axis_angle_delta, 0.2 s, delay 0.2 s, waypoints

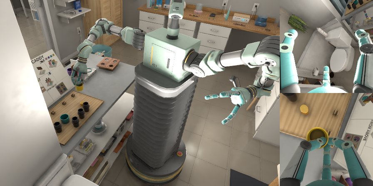R 408 -449 103, 48 10 -87, 20 -98 0, 0, tips 0 -8 147, 6 5 145, -5 5 146. L 198 397 320, 85 -48 -21, -53 -80 -29, 142, tips 0 82 147, 71 -41 147, -71 -41 147. Base. Camera 939 545 897, -60 -50 -63, -67 75 5

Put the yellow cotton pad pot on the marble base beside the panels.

right position: -4.8 -4.1 4.0; rotation: 0.12 0.06 -0.99 5.3; thumb: 0.0 0.8 -0.4; index: -0.5 -0.6 -0.4; middle: 0.6 -0.7 -0.4
left position: 0.0 0.0 0.0; rotation: 0.02 -1.00 -0.06 0.1
base: 0.0 0.0 0.0
